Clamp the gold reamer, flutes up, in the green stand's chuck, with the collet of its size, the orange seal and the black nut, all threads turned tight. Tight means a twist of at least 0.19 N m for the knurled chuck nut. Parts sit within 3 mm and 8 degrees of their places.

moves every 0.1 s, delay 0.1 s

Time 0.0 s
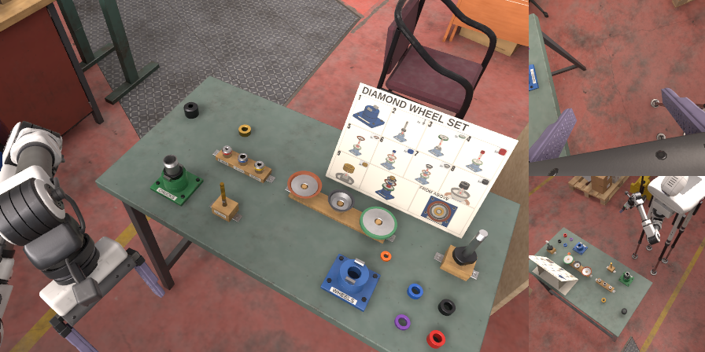C552 R449652299536588470440498420110e386645382

hold
B502498500
B506492500
B512484500
B518477500
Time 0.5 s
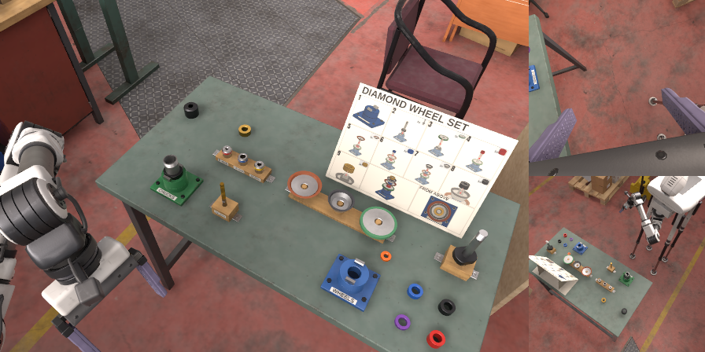C552 R451652299537588470440498420110e388645381

B523470500
B527465500
B530461499
B532460499
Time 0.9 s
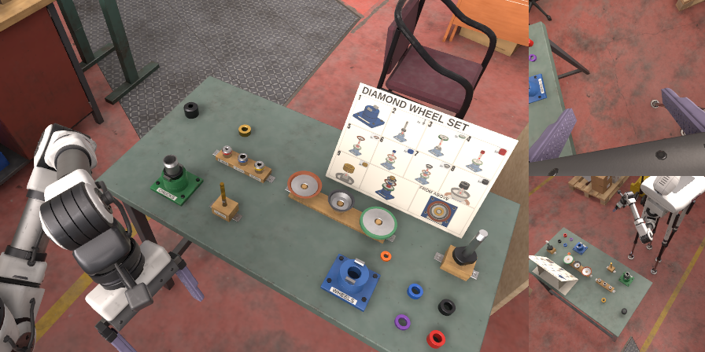C552 R467652297537588470440498420110e402645380

B532459500
B531461500
B528464500
B524469499
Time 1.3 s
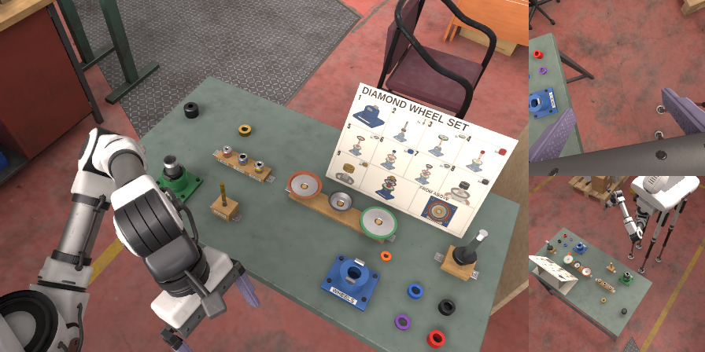C552 R488652295536588470440498420110e423645378

B519475500
B514482500
B508490500
hold
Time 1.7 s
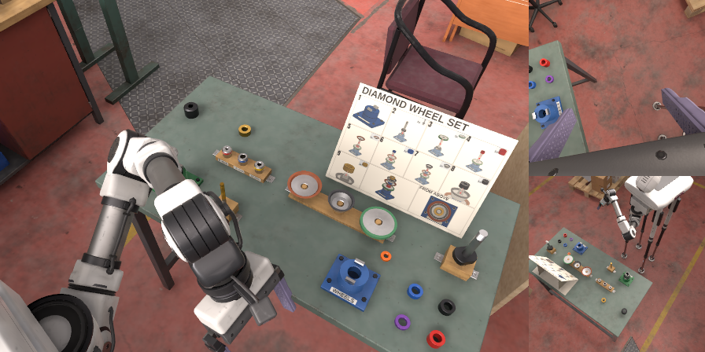C552 R501652294536588470440498420110e437645376

hold
hold
hold
hold
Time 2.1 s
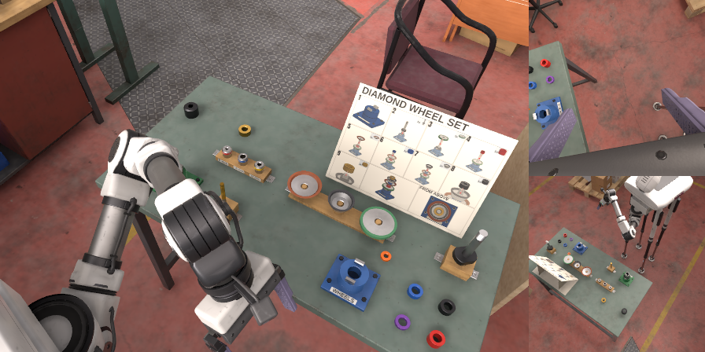C552 R500652294536588470440498420110e438645376

hold
hold
R500504510501496499460
R501510522501490498460
R502516537501484497460
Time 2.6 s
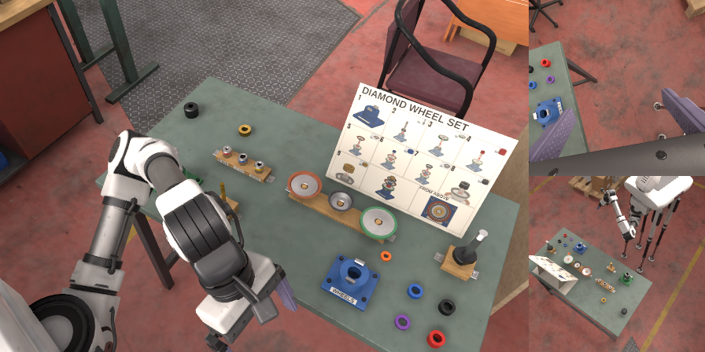C552 R501653295537588471442499419110e437646376

R502520547502480497500
R502522552503478497460
R501523554503477496473
R501524555503476496500
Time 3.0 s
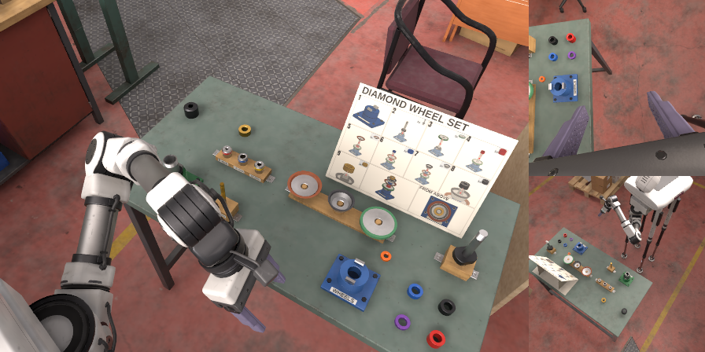C552 R502660312547587485465503406068e422651380

R501523555503476496500e463515502
R501523554504477496500e467513500
R500523555504477496500e469513499
R499523555503476496500
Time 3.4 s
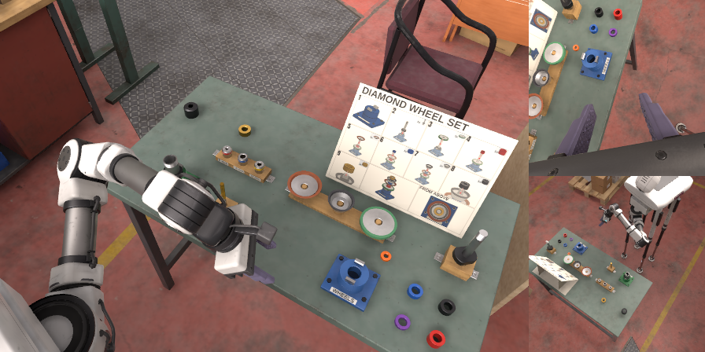C552 R502670335554584505498507400056e406658382

R499523555503476496500
R499523555504476496500
R499523555504477496500
R499522554503477495500
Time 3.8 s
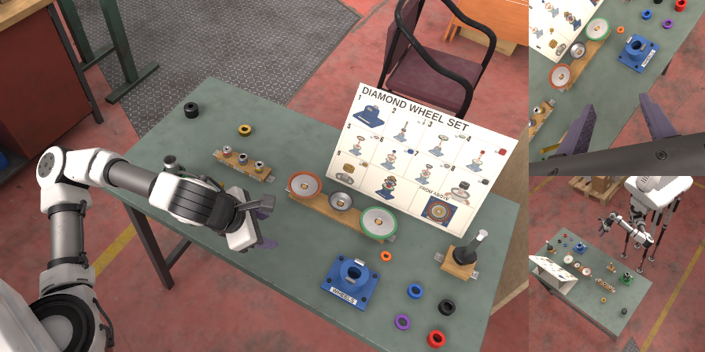C552 R502680357553580527532511406056e396662380

R498522555503476495500
R498522555504476496500
R497523554504476496500
R497523553504476496500
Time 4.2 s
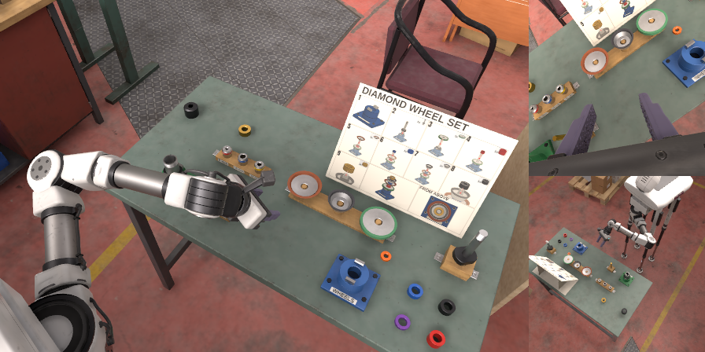C552 R501689380546576547562511422056e391664380

R497522554503476496500
R497522554503476496500
R497522553504476496500
R497522552504477496500
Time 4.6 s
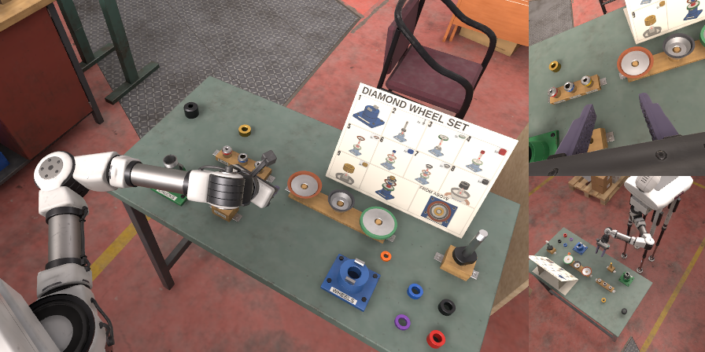C552 R500698402531572562585509447056e394667381

R497522552504477496500
R497523551503477495500
R497525550503477495500
R496528545503478496500
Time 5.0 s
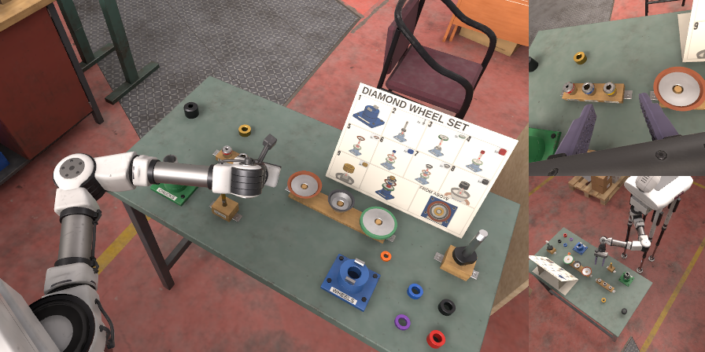C552 R498708423512568573597505478056e401672383

R496531538503480497500
R497527527503484497500
R498520516502490498500
R500510507501495499500
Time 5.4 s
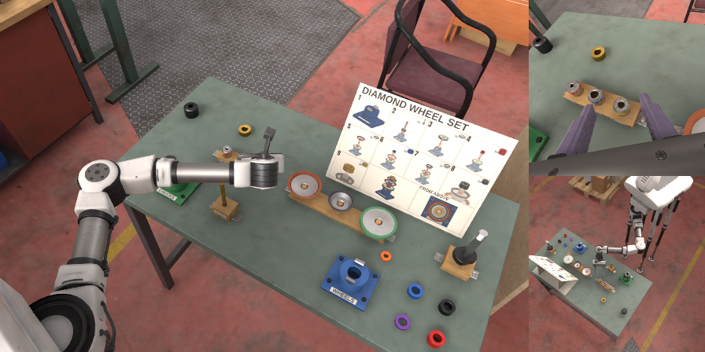C552 R496720439494565576600501507056e410680385

R501504502
hold
R500500500
hold
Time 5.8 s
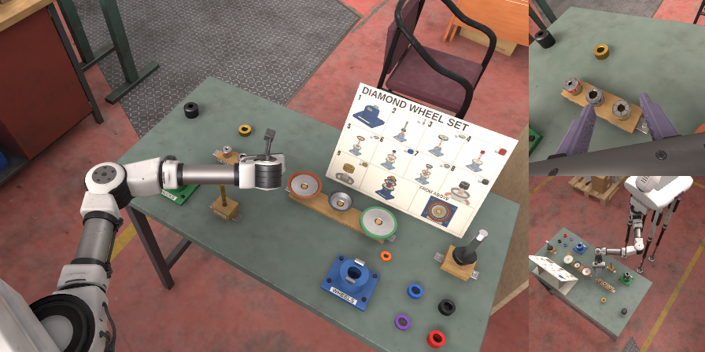C552 R496723441492565576599500511056e412681385

hold
R500508505
R499517510500500500492
R498524512
R498525511
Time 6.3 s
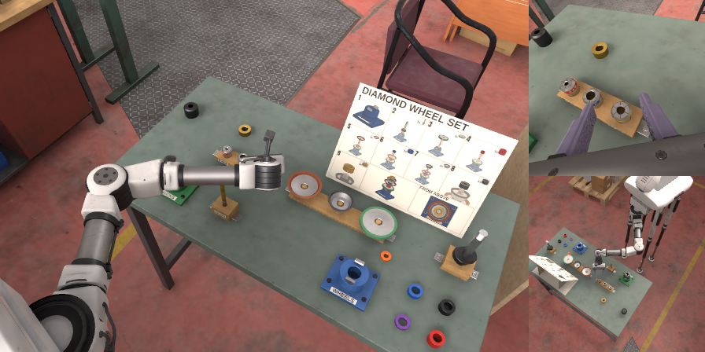C552 R496728443491565576599500511056e412683385

R499522507
R500516503
R500509500
R500504500
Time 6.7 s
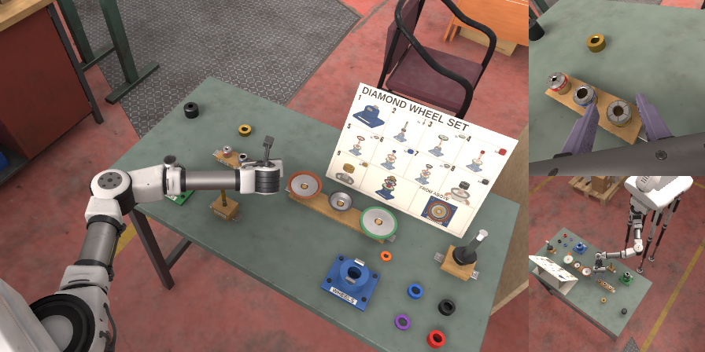C552 R496736446492565576599500511048e413687385

hold
hold
R500500500500500500472
hold
hold
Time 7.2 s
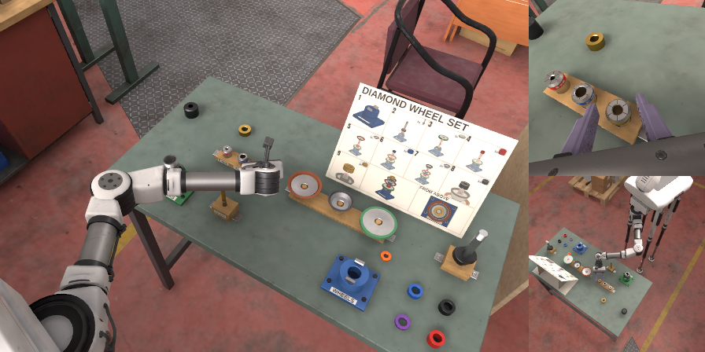C552 R495736446492565576599500511048e413688385

hold
hold
hold
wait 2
R500488500
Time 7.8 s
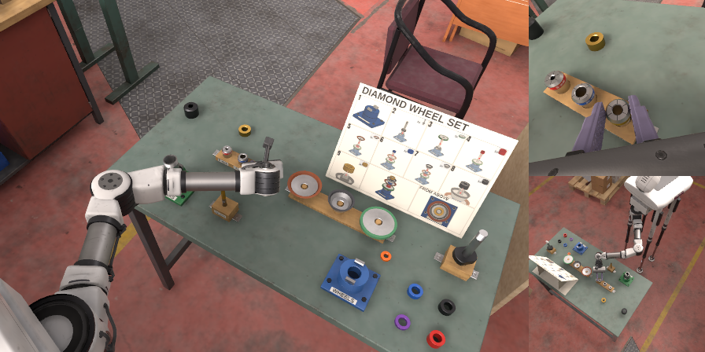C552 R495736446492565576599500511030e413688385

R498476499500501500500
R488464498500504500500
R476461496500508500500
R463466494500513500500
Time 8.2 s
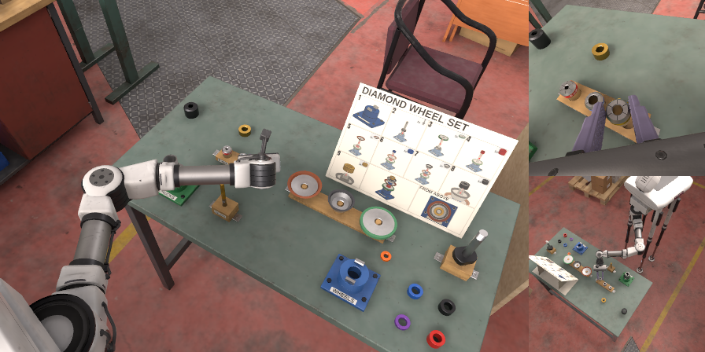C552 R492726445494565576600500507030e410684385

R454475492500517501500
R450480491499519501500
R449480491499519500500
R449480491499518500500
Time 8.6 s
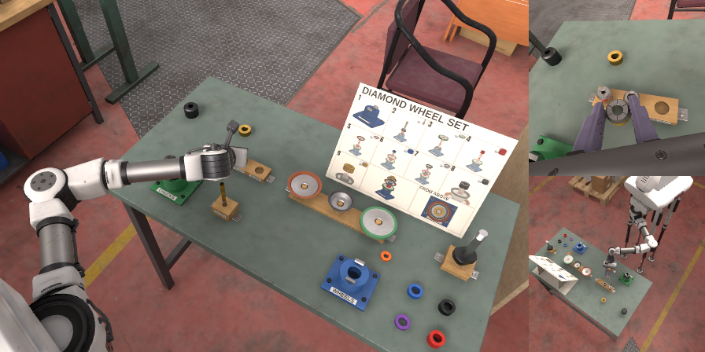C552 R474715442513565575599500483030e383678378

R449481491500519500500
R449480490500519500500
R449481490499518500500
R450485491499516500500
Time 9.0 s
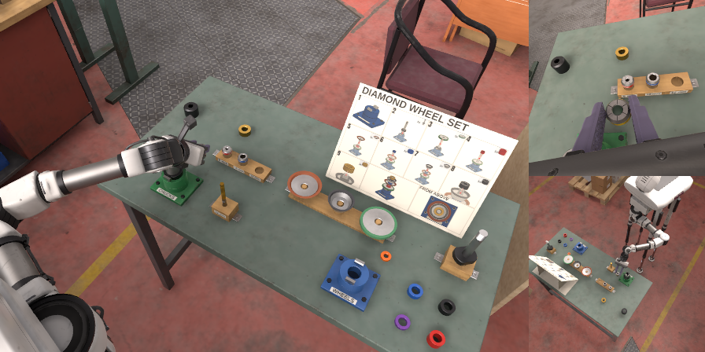C552 R453706438532564570591500458030e357675360

R453491492500513500500
R463499494500508499500
R474504496e487501478
R487504498e494499489
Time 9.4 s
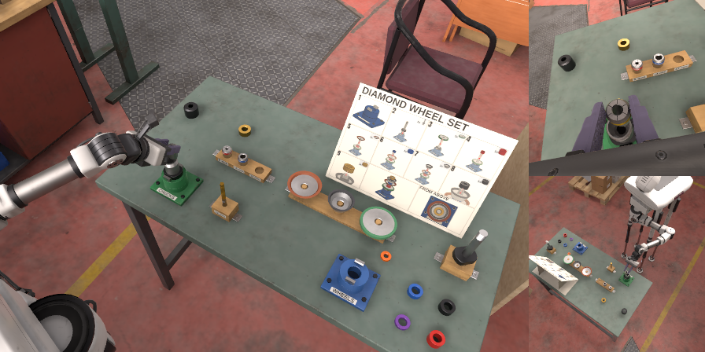C552 R436704435543564564583500445030e342675343

R494501499e498500496
hold
hold
hold
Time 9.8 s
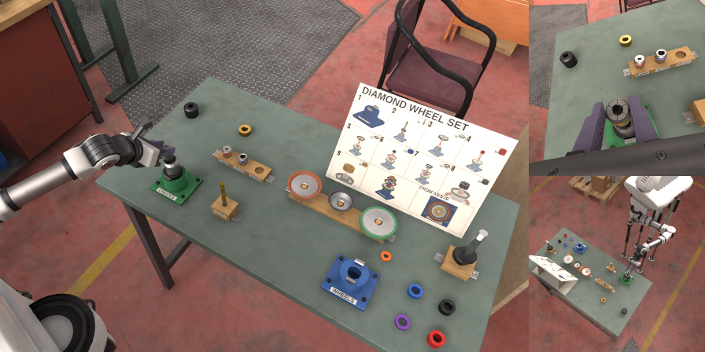C552 R434704434542564564583500445030e340675340

hold
R502502500
R502504499501500500500
R502509499
R500512500
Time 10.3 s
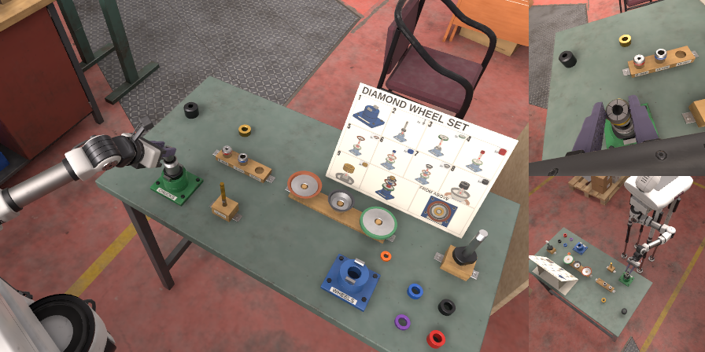C552 R434705434542564564583500445030e341676340

R500515500
R500514500
R500512500
R499509500
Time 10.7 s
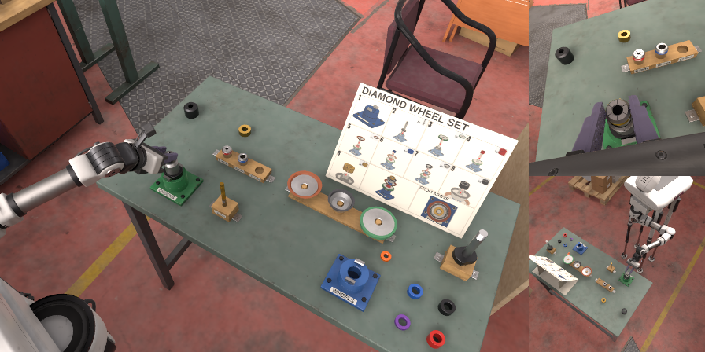C552 R435711434542564564583500445030e340680340

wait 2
R500501500
hold
R500501500500500501519
hold
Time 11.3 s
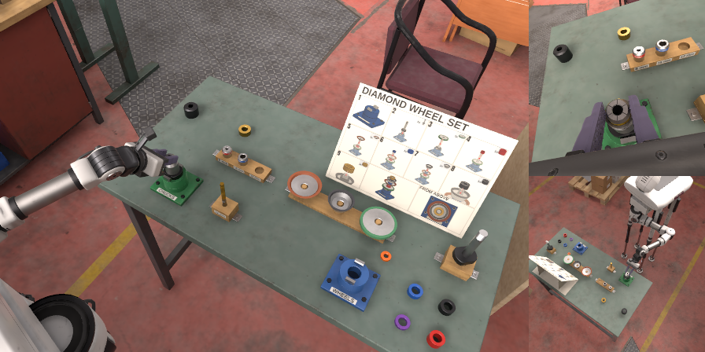C552 R434713434543563564583500445030e340681339

hold
hold
hold
hold
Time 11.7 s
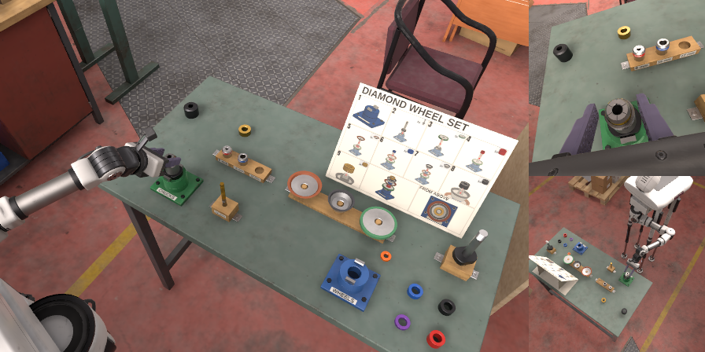C552 R434713434542564564583501445049e340681340

hold
hold
R501490500
R503481498500500500486
R512476489500499500500
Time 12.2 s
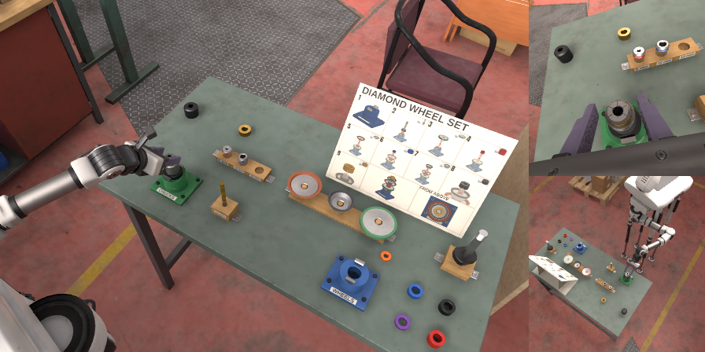C552 R435711434542564565583501445049e340680340

R522478478499497500500
R531486469499496500500
R536496465499496500500e510489515
R537501464499496500500
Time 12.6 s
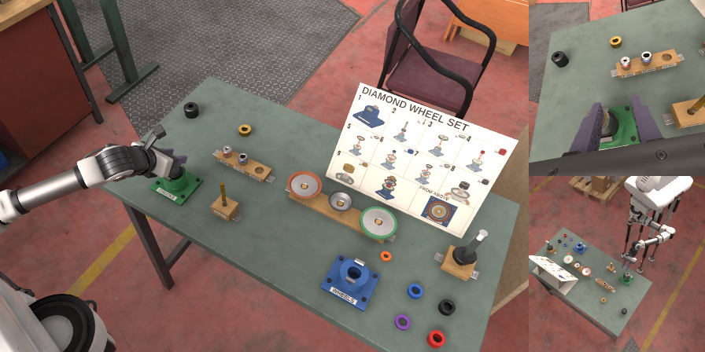C552 R444704424539565565586500448035e342675342

R537502463499496501500
R537502463499495501500
R537504465499495500500
R535514475499495500500
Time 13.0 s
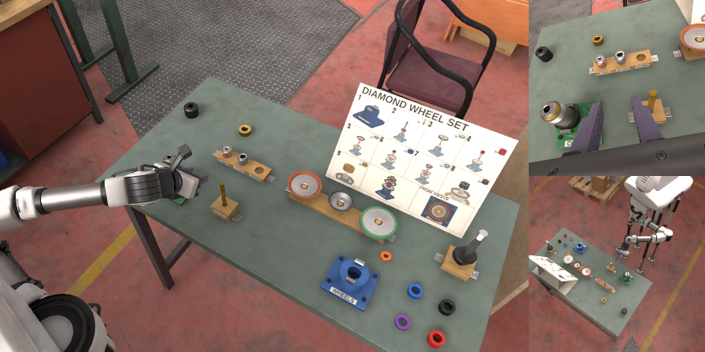C552 R459704409534566567589500454035e349671352

R530524486499495501500e532500532
R520525497
R510519503499498500500
R503510504
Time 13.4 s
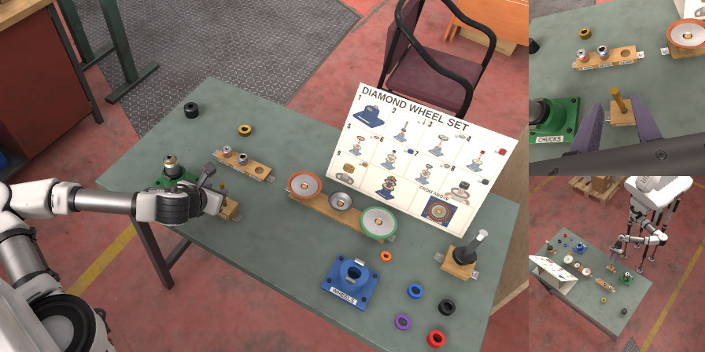C552 R470713404530567568591500459035e362671364

R500504502
R500501501
hold
R500500500
hold
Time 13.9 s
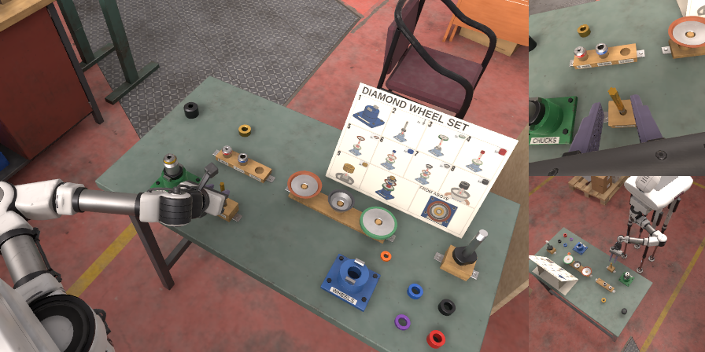C552 R470715405530567568592500460035e363673365

R500501500500500500492
R501505503
R503510507
R504514510
R504516511
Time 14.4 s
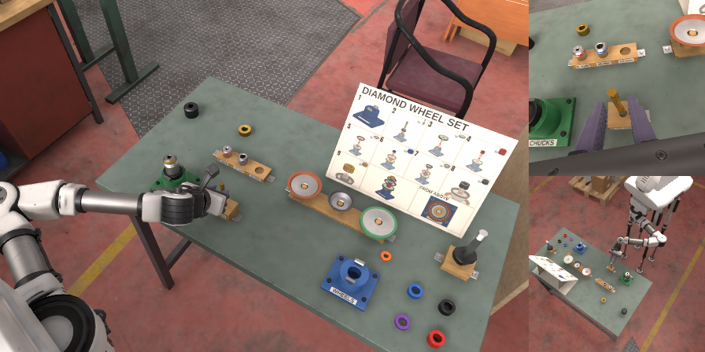C552 R471717407530567568592500460027e363674366

R503514510
R503511507
R501506504
hold
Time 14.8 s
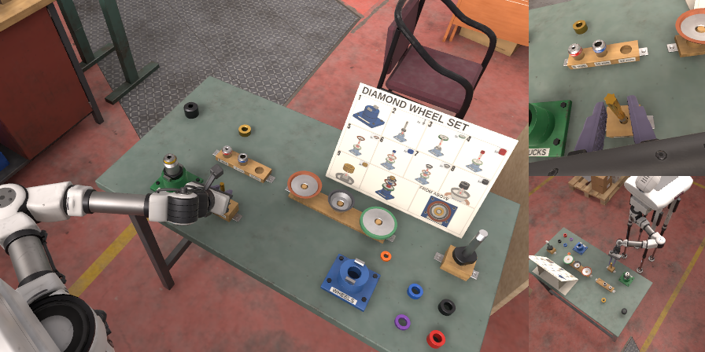C552 R472723411530567568592500460027e365678367

R500500501
R500500500500500500472
hold
R500500500
hold
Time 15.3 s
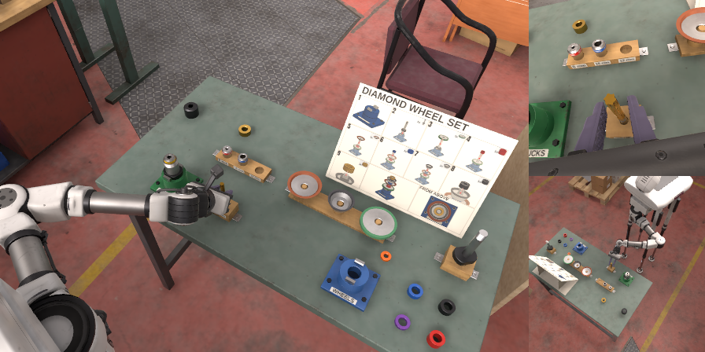C552 R472723411530567568592500460025e365679367

hold
hold
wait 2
R500489500
R500477500
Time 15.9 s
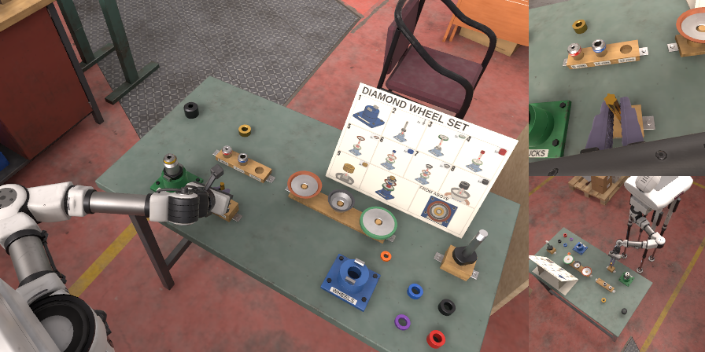C552 R472723411530567567592500460011e365679368

R498462501e499475497
R494453504
R482454511
R470462519
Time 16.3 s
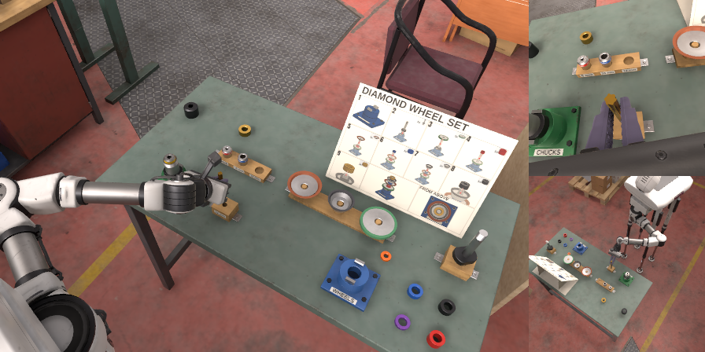C552 R471709412530568568592500460011e364670366

R461469524
R459471526
R459473526
R459474526
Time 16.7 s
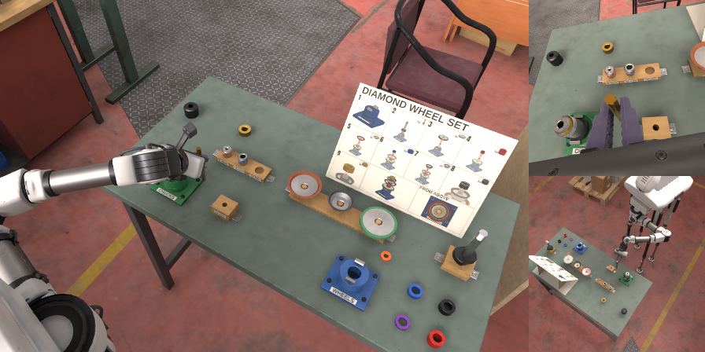C552 R457696421530567568592500460011e354666356

R459480525
R461488524
R470497519
R479503513
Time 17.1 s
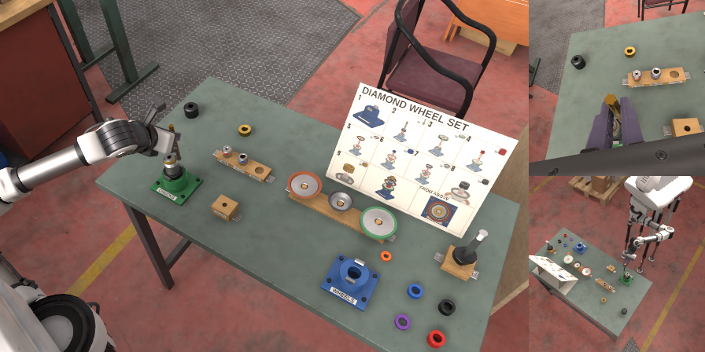C552 R440687431530567568591500460011e347667348

R490503506
R495501502
R499500500
hold
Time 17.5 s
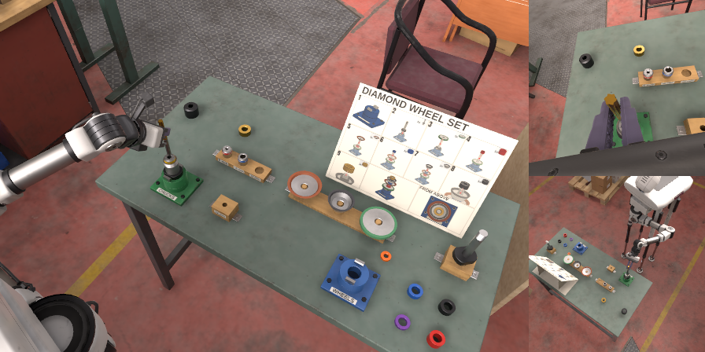C552 R434688435530567568592500460011e345669346

hold
R499502500
R498504500e499499498
R498505500
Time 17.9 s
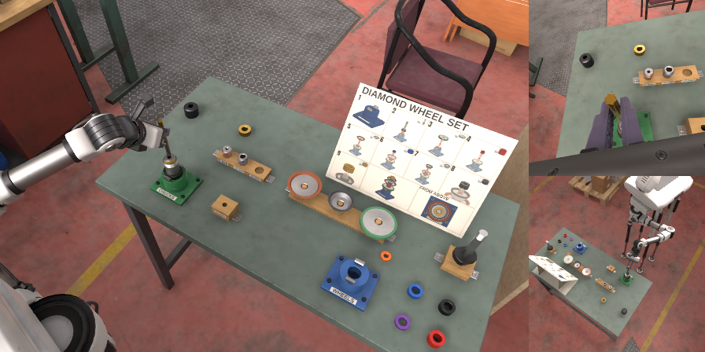C552 R434689435530567568592500460011e345669346

R500505500
R500506500
R500508500
R499511500
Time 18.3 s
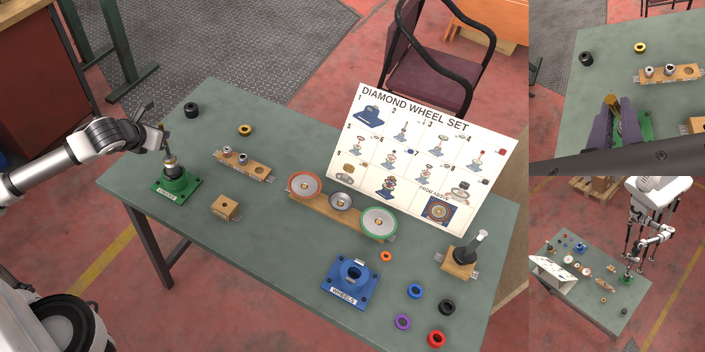C552 R434691435530567568592500460011e344669345

R500515500
R500520500
R500523499
R499521500
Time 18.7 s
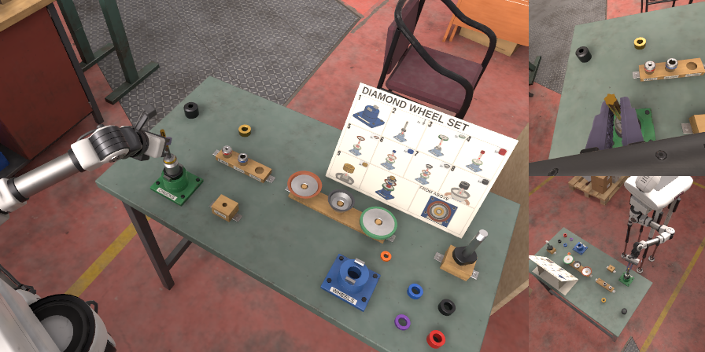C552 R434698435530567568592500460011e344673345

R499516500
R499511500
R499508500
hold
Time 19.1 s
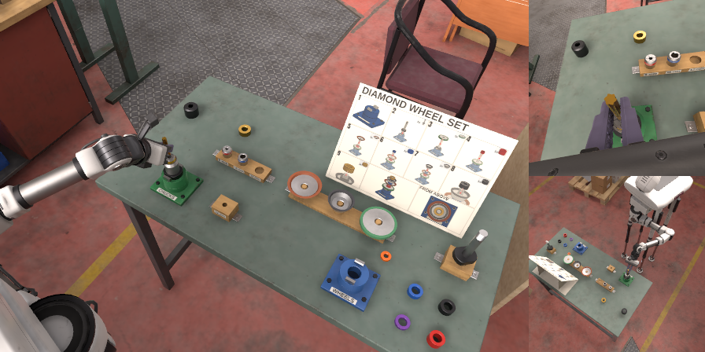C552 R434705435530567568592500460011e343677344

R500501500
hold
hold
R500501500500500500519
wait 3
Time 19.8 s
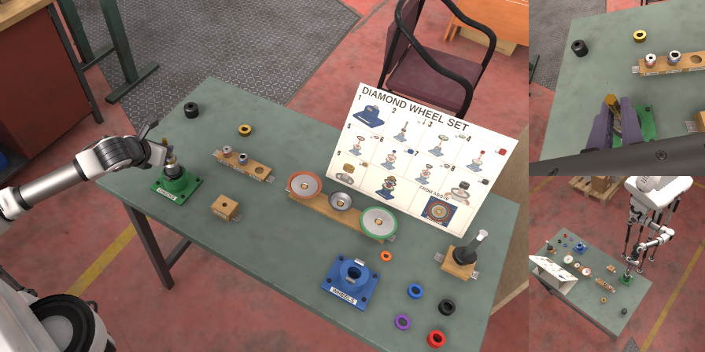C552 R434705435530567568592500460011e343678344

R500500500
hold
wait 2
R498491495
R496480490
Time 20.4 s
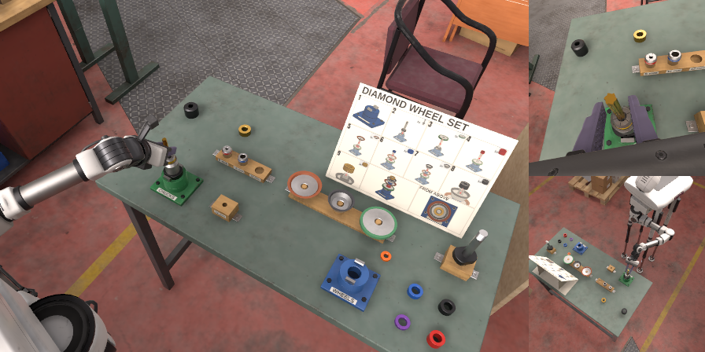C552 R434705435530567568592500460030e343678344

R495466482
R499461477500499500522
R516472475500498500500e503474500
R535490476500497500500e514479517
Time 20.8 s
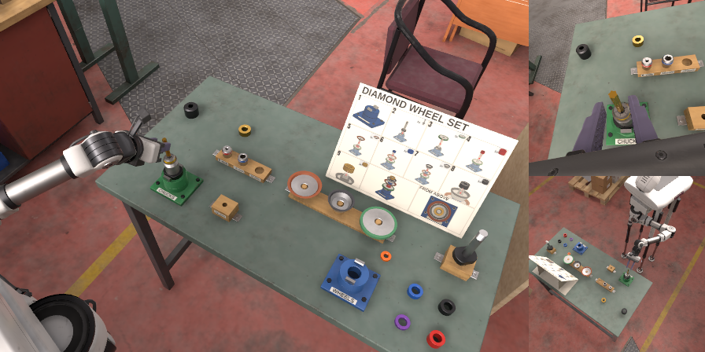C552 R432693428530567568592500460030e341672340

R547504478500496500500e523484530
R550510479500495500500
R550512479501495500500
R550512479501495500500
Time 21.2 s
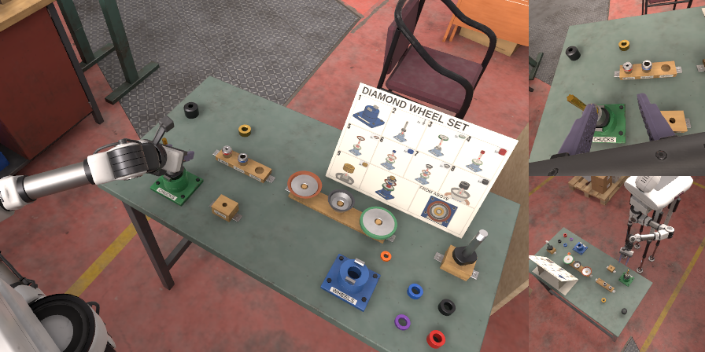C552 R449693419526567570594500466052e349664350

R551512480501495500500
R551512480500496500500
R551511480500496500500
R550511480501495500500e560491532
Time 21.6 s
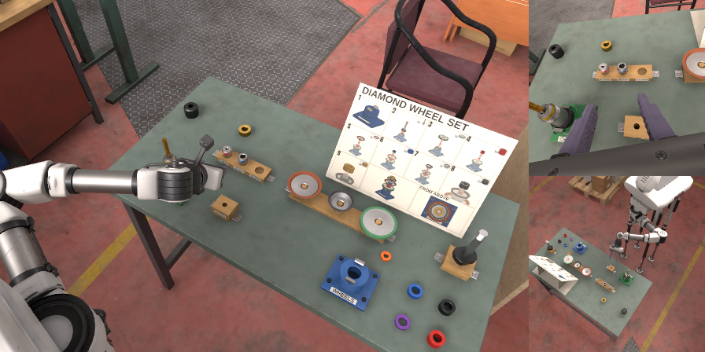C552 R470698410521566572596500472052e368660367

R550511479501495500500e564493528
R550511479501495500500e566495523
R550511479501496499500
R550512480501496499500
